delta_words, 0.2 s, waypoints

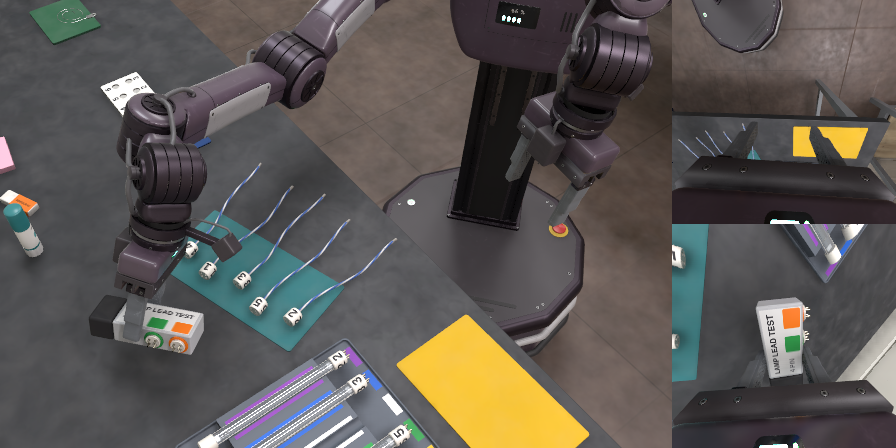R -248 773 478, -28 89 -37, -16 -42 -89, 49. L 253 682 605, -17 99 -3, 51 6 -86, 74. Camera 852, 0 78 63, 100 0 0

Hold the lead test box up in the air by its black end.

R right 3 up 13 near 6 tipnear 6 ccw 9 tipleft 4 close 8 L away 1 cw 2
